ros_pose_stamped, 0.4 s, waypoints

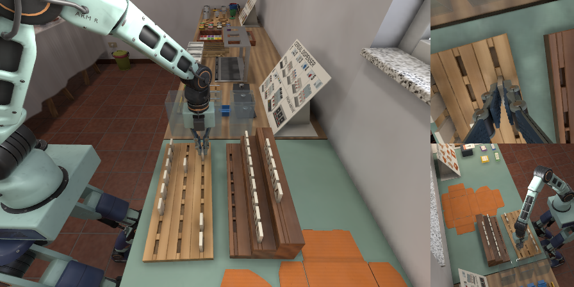R 446 226 59, 0 0 -100, 100 7 1, 7. Base. Camera 518 -292 580, -3 72 -69, 100 3 -2
pose: {position: {x: 0.4460, y: 0.2257, z: 0.0588}, orientation: {x: 0.683, y: 0.731, z: 0.003, w: 0.001}}
gripper: {position: 0.0067}
base: {forward: 0.0000, left: 0.0000, turn_left: 0.000}

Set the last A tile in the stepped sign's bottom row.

pose: {position: {x: 0.4751, y: 0.2233, z: 0.1091}, orientation: {x: 0.686, y: 0.727, z: -0.001, w: 0.001}}
gripper: {position: 0.0000}
base: {forward: -0.0002, left: 0.0002, turn_left: 0.000}
